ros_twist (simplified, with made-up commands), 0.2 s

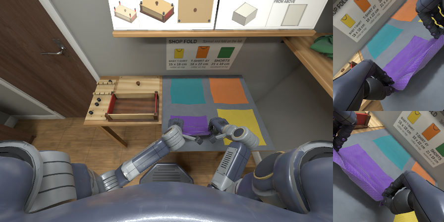R 340 -251 84, -1 0 -100, 98 20 -1, 0, tips 16 39 124, 23 51 126, 7 48 126, -13 46 122, -28 49 109. L 337 -64 82, -1 0 -100, -98 22 1, 0, tips 14 -41 125, 22 -52 126, 5 -51 125, -13 -47 122, -28 -49 109. Base. Head 0 60. Camera 98 0 725, 50 0 -87, 0 -100 0

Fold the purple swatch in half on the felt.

right_twist: {linear: {x: 0.009, y: -0.004, z: 0.105}, angular: {x: 0.00, y: 0.00, z: -0.04}}
right_gripper: {position: 0.000}
right_thumb: {thumb_x: 0.000, thumb_y: 0.000, thumb_z: 0.000}
right_index: {index_x: 0.000, index_y: 0.000, index_z: 0.000}
right_middle: {middle_x: 0.000, middle_y: 0.000, middle_z: 0.000}
right_ring: {ring_x: 0.000, ring_y: 0.000, ring_z: 0.000}
right_little: {little_x: 0.000, little_y: 0.000, little_z: 0.000}
left_twist: {linear: {x: 0.022, y: -0.004, z: 0.101}, angular: {x: 0.00, y: 0.00, z: 0.00}}
left_gripper: {position: 0.000}
left_thumb: {thumb_x: 0.000, thumb_y: 0.000, thumb_z: 0.000}
left_index: {index_x: 0.000, index_y: 0.000, index_z: 0.000}
left_middle: {middle_x: 0.000, middle_y: 0.000, middle_z: 0.000}
left_ring: {ring_x: 0.000, ring_y: 0.000, ring_z: 0.000}
left_little: {little_x: 0.000, little_y: 0.000, little_z: 0.000}
cmd_vel: {linear: {x: 0.000, y: 0.000}, angular: {z: 0.00}}
head: {pan: 0.00, tilt: 0.00}
